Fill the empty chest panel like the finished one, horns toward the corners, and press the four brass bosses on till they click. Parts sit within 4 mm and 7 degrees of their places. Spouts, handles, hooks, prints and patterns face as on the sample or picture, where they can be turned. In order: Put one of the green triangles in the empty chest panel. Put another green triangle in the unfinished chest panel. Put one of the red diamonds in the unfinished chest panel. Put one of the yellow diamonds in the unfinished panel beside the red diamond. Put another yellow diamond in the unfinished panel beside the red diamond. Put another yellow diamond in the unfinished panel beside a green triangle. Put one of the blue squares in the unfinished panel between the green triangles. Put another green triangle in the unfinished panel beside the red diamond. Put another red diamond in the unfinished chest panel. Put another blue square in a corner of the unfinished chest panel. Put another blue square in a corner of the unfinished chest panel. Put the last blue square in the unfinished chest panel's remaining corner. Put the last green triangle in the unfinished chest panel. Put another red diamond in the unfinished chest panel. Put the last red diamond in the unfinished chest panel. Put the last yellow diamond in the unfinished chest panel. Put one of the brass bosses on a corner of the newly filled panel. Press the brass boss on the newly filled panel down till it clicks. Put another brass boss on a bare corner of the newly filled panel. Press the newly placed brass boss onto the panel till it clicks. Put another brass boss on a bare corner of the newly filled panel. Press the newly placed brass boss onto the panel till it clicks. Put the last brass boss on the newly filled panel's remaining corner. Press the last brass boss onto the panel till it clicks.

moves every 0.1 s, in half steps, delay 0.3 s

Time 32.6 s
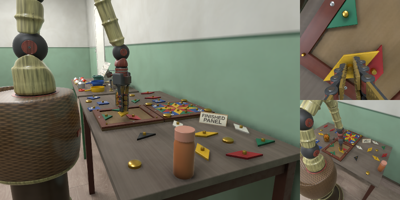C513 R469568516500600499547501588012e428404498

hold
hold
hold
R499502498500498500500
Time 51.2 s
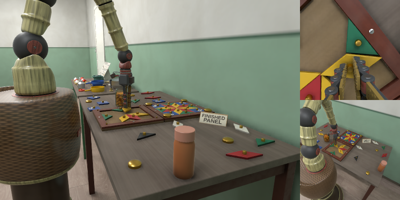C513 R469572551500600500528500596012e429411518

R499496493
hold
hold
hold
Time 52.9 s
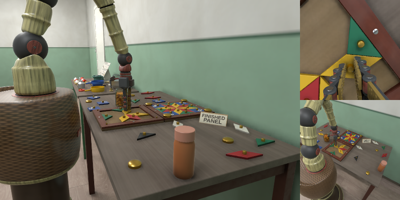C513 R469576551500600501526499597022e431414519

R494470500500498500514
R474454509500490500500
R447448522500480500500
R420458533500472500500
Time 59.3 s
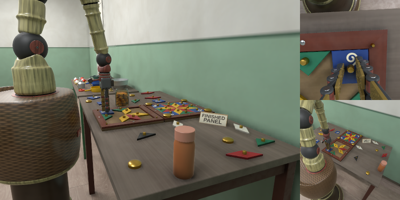C513 R440576546500600500463500593023e417409519

R499470498
R499452498
R497442497
R497450497
R499466498
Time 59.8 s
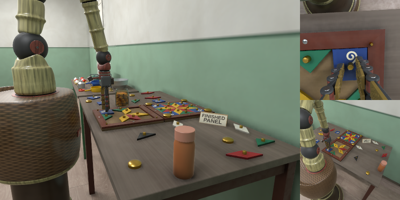C513 R440571546501600500463500593023e414405516

R499484498500500500500
hold
hold
R497498497
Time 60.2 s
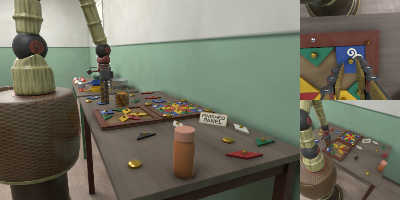C513 R440564546501600500463500593023e410400511

hold
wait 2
R497496497
hold
hold
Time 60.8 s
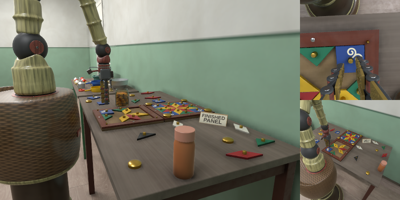C513 R440564546501600500463500593023e410400511

hold
B501497500
B505489500
B511476500
B517464500
R502496490 B521454499
B524447499
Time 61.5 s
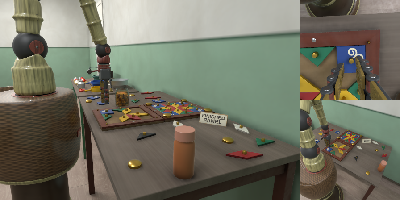C513 R442564542501600500463501593023e412400506

B526442499
B527441500
B526443499
B523448499
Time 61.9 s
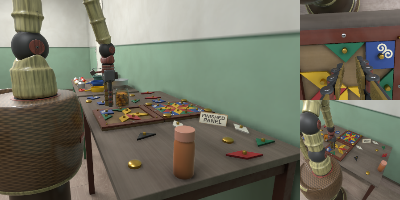C513 R452564523501600500464500593023e423400486

B519456499
B515467500
B510479500
hold
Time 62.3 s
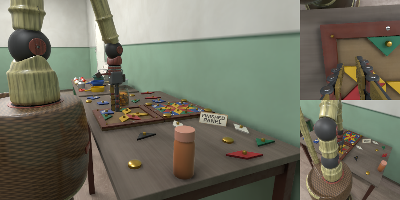C513 R465564499500600500464500593023e434400465

hold
hold
hold
hold
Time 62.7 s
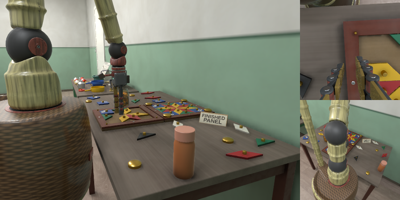C513 R468564494501600501464500593023e437400460

hold
hold
hold
R499496498500500500513
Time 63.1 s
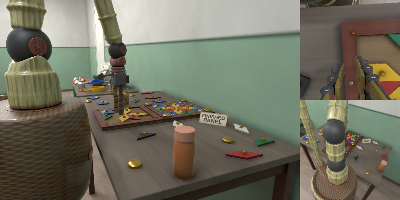C513 R468564495501600500464500593023e437400460

R503488497
R512478492
R539482484
R571492475
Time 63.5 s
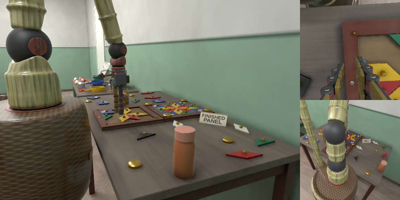C513 R468563495501600500464500593023e437400459

R594498471
R606498469
R606496466
R606496466
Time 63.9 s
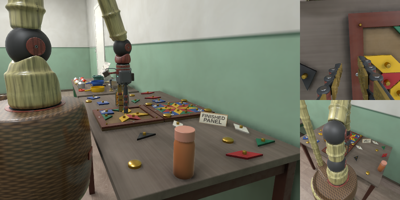C513 R481561490500600501464499593036e443400456

R606496466
R607498465
R607496465
R609496467
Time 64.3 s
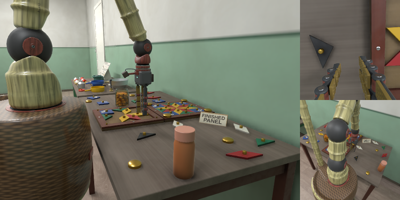C513 R501561484500600501464499593036e454404453

R607498465
R607498465
R606496466
R607496468
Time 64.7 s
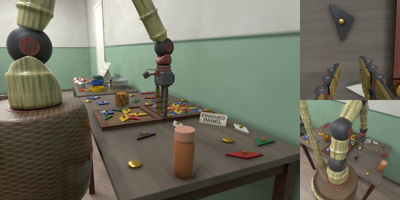C513 R523561477500600501464499593036e466409450

R607496468
R606498466
R606496466
R606496466
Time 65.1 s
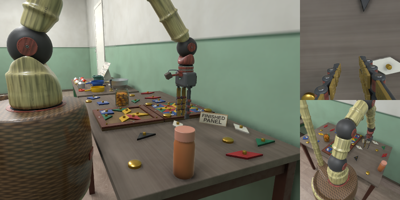C513 R546561470500600500464500593036e478417447

R606496466
R606498466
R606498466
R606498466
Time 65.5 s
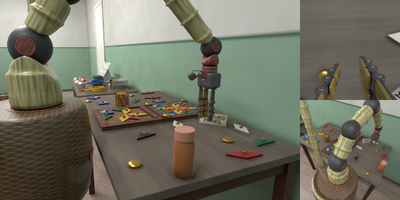C513 R569561463500600500464500593036e490427444

R606498466
R603502466
R597512469
R591522471
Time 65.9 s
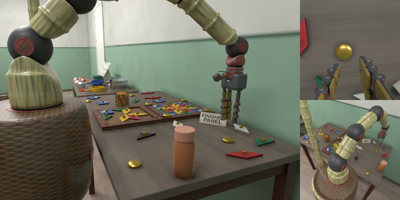C513 R591561456500600500464500593036e502441440

R571538475
R550550481
R523546490
R506532498
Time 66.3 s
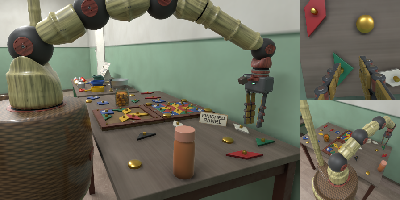C513 R612565450500600500464500593036e513464437

R497514500
hold
hold
hold
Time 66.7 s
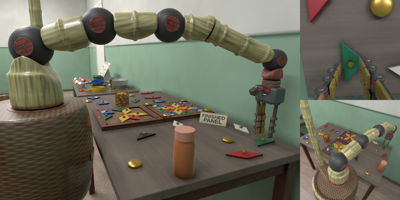C513 R617574448500600500464500593036e516474437

hold
hold
hold
hold
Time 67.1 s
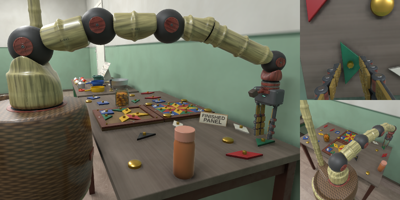C513 R617575448501600500464500593036e516475437

R493504498
R493512498500500500482
R493516498
R495510497
R495502497
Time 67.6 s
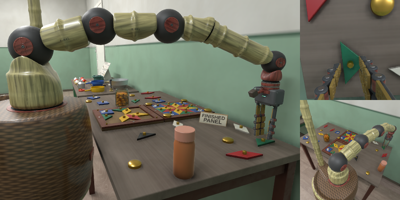C513 R617575448501600500464500593036e516475437

R493498498
hold
R496496498500500500475
hold
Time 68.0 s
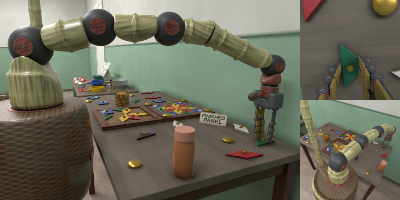C513 R617578448501600500464500593029e516476437

R495496497
hold
R495494497
R495482497
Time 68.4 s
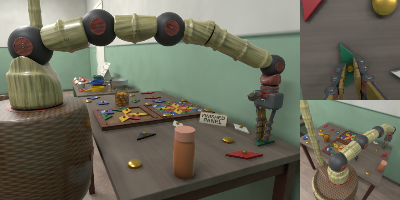C513 R617578448500600500464500593013e516477437

R493464498
R483436504
R467420510
R443424520
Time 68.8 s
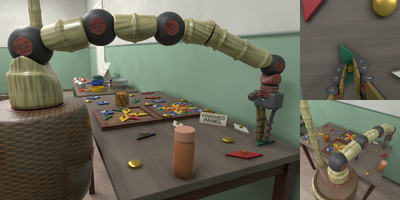C513 R617577448501600500464500593012e515474437

R421440528500502500500
R405462537
R398476541
R393490542
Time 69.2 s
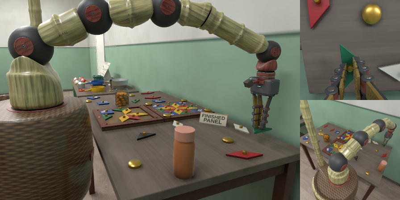C513 R609563451501600500464501593012e508451439

R393494542501502502500
R393496542
R392496543
R392496543
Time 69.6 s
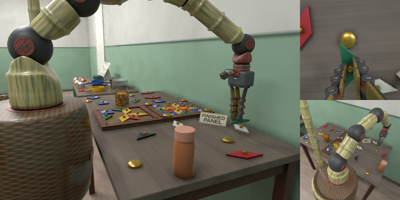C513 R585559462502600500465501594012e496433443

R392496543500502503500
R392496543
R393496542
R393496542501502502500
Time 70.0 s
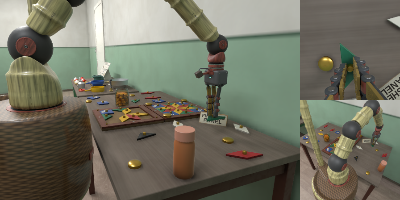C513 R566559470502600500466501594012e484422448

R393496542
R393496542
R393498542
R393496542501502502500
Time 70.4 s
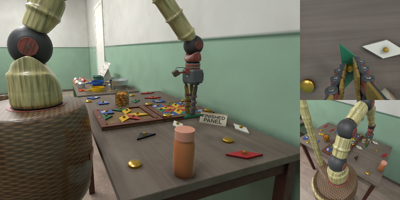C513 R541559481502600500467501594012e472414453

R392496543
R392496543
R393496542
R395498543501502502500
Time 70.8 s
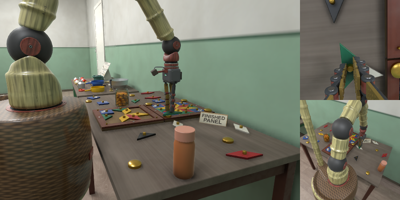C513 R522559490502600500468501595012e460408457

R395500543
R395510543
R401520541501502502500
R418536534e490514543
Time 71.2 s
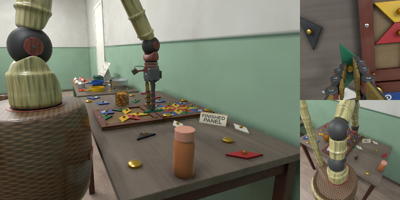C513 R500559499502600500469501595012e449405461

R440548523
R469546513
R487538503
R497518500
